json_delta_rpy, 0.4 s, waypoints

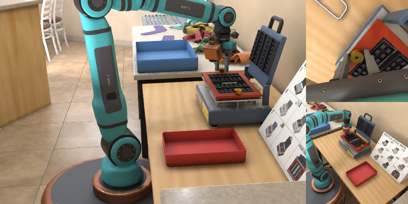R 401 330 140, 0 0 -100, 97 -25 0, 34. Camera 764 -1367 639, -35 87 -35, 93 36 -3

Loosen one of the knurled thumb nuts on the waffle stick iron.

{"arm": {"position": {"x": 0.0, "y": -0.1, "z": -0.1}, "rotation": {"roll": -0.1, "pitch": 0.1, "yaw": 1.9}, "grip": 0.00}}
